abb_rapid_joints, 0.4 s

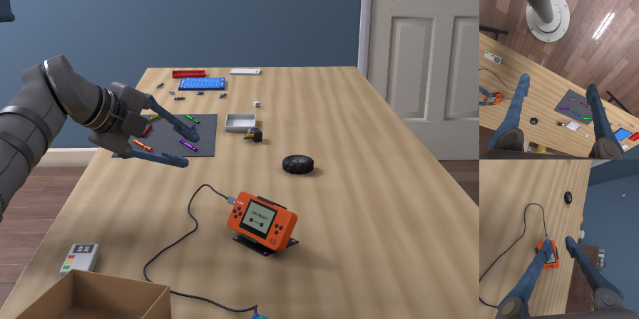R joints -17 45 3 139 33 -74 149, 487 -363 162, 85 -6 -53, 53 -3 85, 28. L joints 113 28 -90 115 -103 111 -151, 394 51 358, 0 0 -100, 39 92 0, 124. Camera -152 -1161 506, 65 68 -34, 72 -70 -1
T_ROB_R: MoveAbsJ [-17.0,44.9,3.2,138.9,33.3,-73.9,149.4], vmax, fine, tool0;
T_ROB_R: g_MoveTo 28.4;
T_ROB_L: MoveAbsJ [113.4,27.5,-90.2,115.0,-102.5,110.5,-151.0], vmax, fine, tool0;
T_ROB_L: g_MoveTo 124.0;

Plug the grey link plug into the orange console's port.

Stop;
